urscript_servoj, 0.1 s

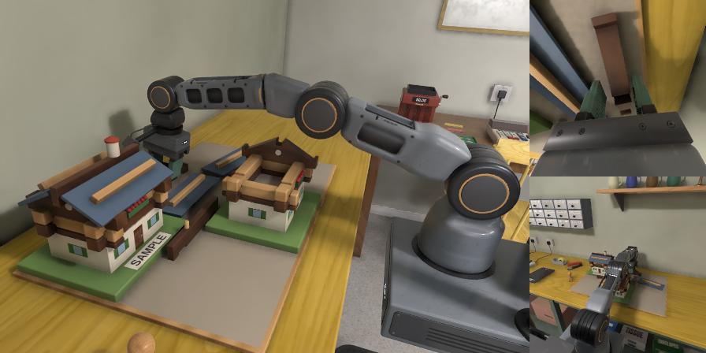R joints -1 66 32 -1 75 -84, 722 9 898, 12 -1 -99, 99 -9 12, 42. Torso joints 439. Base. Camera 254 710 1289, 26 -86 -44, -95 -32 6
servoj([-0.0155, 1.1538, 0.5614, -0.0091, 1.3028, -1.4581])
rq_move(140)
set_torso([0.439])
set_base([0.000, 0.000, 0.0000])

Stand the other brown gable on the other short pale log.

servoj([-0.0153, 1.1543, 0.5598, -0.0091, 1.3031, -1.4582])
rq_move(248)
